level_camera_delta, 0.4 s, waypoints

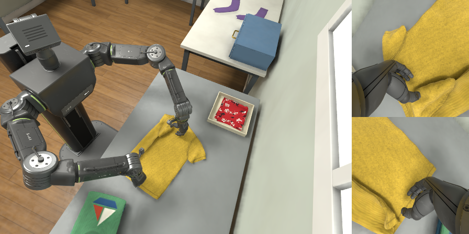R -99 964 280, -45 84 31, 69 55 -48, 31, tips 12 17 104, 18 61 105, 4 61 105, -10 61 102, -23 63 92. L 90 959 529, -45 84 32, -68 -55 48, 36, tips 13 -15 104, 18 -64 105, 4 -64 105, -11 -63 102, -23 -65 92. Base. Camera 1797, 8 84 54, 99 -10 0

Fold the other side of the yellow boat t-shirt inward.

R514477491489500485503t500498500i500502500m500502500r500502500l500502500 L515478492489501485501t500500501i500499500m500499500r500498500l500498500 B500500500
